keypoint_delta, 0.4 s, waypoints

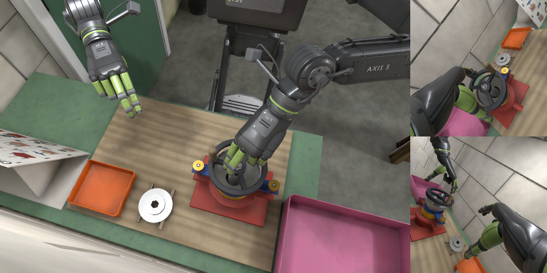R -185 483 346, 21 86 -46, 35 -51 -79, 96, tips 15 -12 123, 23 106 124, 6 106 125, -10 40 66, -21 39 60. L 77 529 237, 1 100 0, 72 -1 70, 96, tips 15 12 123, 24 -106 124, 6 -106 126, -10 -40 66, -22 -40 59. Base. Camera 787, -3 89 46, 100 3 0

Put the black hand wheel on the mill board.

R500500500499500500499500500t500500500i500500500m500500500r500500500l500500500 L499542499499500497497498498t500500500i500500500m500500500r500500500l500500500 B500500500
